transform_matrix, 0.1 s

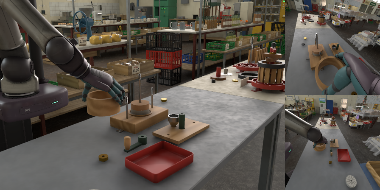R 437 94 156, -33 30 -89, 67 74 0, 96, tips 14 -14 121, 21 111 120, 4 109 124, -12 105 122, -29 103 103. Base. Camera 1155 -554 446, -62 74 -28, 77 64 -1
matrix: -0.664 0.670 -0.331 0.437 0.599 0.742 0.301 0.094 0.447 0.002 -0.894 0.156; gripper: 0.096; thumb: 0.014 -0.014 0.121; index: 0.021 0.111 0.120; middle: 0.004 0.109 0.124; ring: -0.012 0.105 0.122; little: -0.029 0.103 0.103
base: 0.000 0.000 0.000

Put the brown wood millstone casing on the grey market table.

matrix: -0.666 0.669 -0.330 0.438 0.600 0.743 0.296 0.067 0.444 -0.001 -0.896 0.094; gripper: 0.095; thumb: 0.013 -0.002 0.123; index: 0.021 0.100 0.124; middle: 0.005 0.099 0.126; ring: -0.012 0.102 0.123
